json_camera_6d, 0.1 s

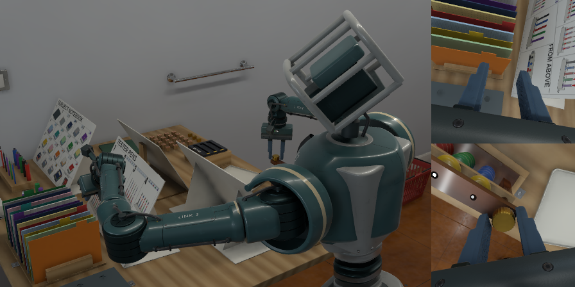R 223 45 2008, 1 93 38, -99 -6 16, 31. L -334 140 1502, -36 41 84, 85 -21 48, 35. Base. Camera 994, -1 -92 -38
{"right": {"position": [0.223, 0.045, 2.008], "rotation": [-0.170, 0.374, -0.912, -0.985, -0.055, 0.161], "gripper": 0.031}, "left": {"position": [-0.334, 0.140, 1.502], "rotation": [-0.374, -0.886, 0.275, 0.853, -0.213, 0.477], "gripper": 0.035}, "base": [0.000, 0.000, 0.000]}

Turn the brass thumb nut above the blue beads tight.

{"right": {"position": [0.223, 0.045, 2.008], "rotation": [0.317, 0.351, -0.881, -0.949, 0.123, -0.292], "gripper": 0.031}, "left": {"position": [-0.334, 0.140, 1.503], "rotation": [-0.375, -0.886, 0.275, 0.853, -0.213, 0.477], "gripper": 0.035}, "base": [0.000, 0.000, 0.000]}
